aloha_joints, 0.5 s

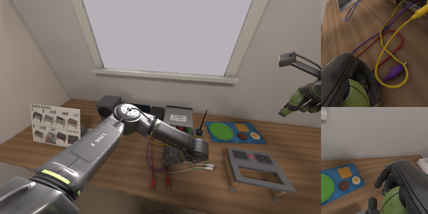R joints 136 65 -110 117 -107 95 -88, 462 -343 1033, 17 4 -99, 71 -70 9, 10, tips 17 29 107, 17 65 108, 6 43 74, -10 40 66, -22 39 59. L joints 83 -2 -111 90 -102 107 7, 396 18 705, 15 0 -99, -1 -100 0, 0, tips 18 -39 105, 20 -49 106, 6 -43 71, -10 -40 63, -21 -39 57. Torso joints 290. Base. Head 11 38. Camera 106 14 1272, 77 15 -61, 19 -98 0
[1.446, -0.032, -1.936, 1.578, -1.788, 1.867, 0.126, 0.00, 0.018, -0.039, 0.105, 0.020, -0.049, 0.106, 0.006, -0.043, 0.071, -0.010, -0.040, 0.063, -0.021, -0.039, 0.057, 2.367, 1.132, -1.925, 2.045, -1.867, 1.662, -1.538, 0.10, 0.017, 0.029, 0.107, 0.017, 0.065, 0.108, 0.006, 0.043, 0.074, -0.010, 0.040, 0.066, -0.022, 0.039, 0.059, 0.290, 0.000, 0.000, 0.000, 0.196, 0.661]

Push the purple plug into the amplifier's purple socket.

[1.444, -0.033, -1.938, 1.575, -1.791, 1.865, 0.125, 0.00, 0.021, -0.061, 0.091, 0.025, -0.030, 0.091, 0.007, -0.044, 0.066, -0.010, -0.040, 0.058, -0.021, -0.039, 0.053, 2.367, 1.132, -1.925, 2.045, -1.867, 1.662, -1.538, 0.10, 0.017, 0.029, 0.107, 0.017, 0.064, 0.108, 0.006, 0.043, 0.073, -0.010, 0.040, 0.066, -0.021, 0.039, 0.059, 0.290, 0.000, 0.000, 0.000, 0.195, 0.661]
